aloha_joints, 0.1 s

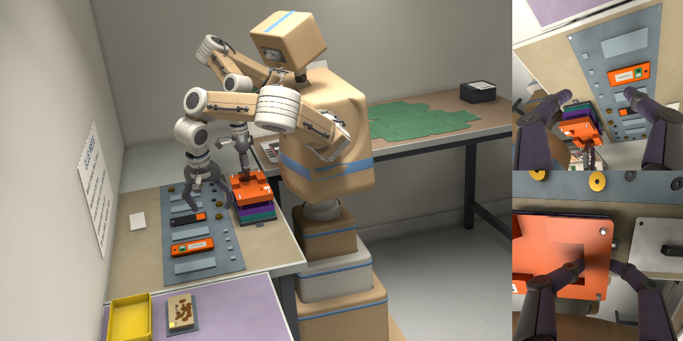R joints 132 5 -102 132 -55 21 -51, 233 -75 92, -1 4 -100, 2 -100 -4, 24, tips 0 -21 146, 0 20 146. L joints 143 44 -126 103 -74 45 -47, 372 296 182, -6 -24 -97, 97 -23 0, 68, tips 0 43 146, 0 -42 147. Torso joints 395. Base. Camera 384 1597 810, -10 -92 -39, -98 16 -12
[2.502, 0.769, -2.191, 1.797, -1.284, 0.777, -0.815, 0.54, 0.000, 0.043, 0.146, 0.000, -0.042, 0.147, 2.295, 0.085, -1.783, 2.299, -0.967, 0.369, -0.888, 0.19, 0.000, -0.021, 0.146, 0.000, 0.020, 0.146, 0.395, 0.000, 0.000, 0.000]

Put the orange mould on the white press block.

[2.502, 0.769, -2.191, 1.797, -1.283, 0.777, -0.815, 0.54, 0.000, 0.043, 0.146, 0.000, -0.043, 0.147, 2.287, 0.089, -1.788, 2.305, -0.964, 0.353, -0.888, 0.08, 0.000, 0.007, 0.132, 0.000, -0.017, 0.127, 0.395, 0.000, 0.000, 0.000]
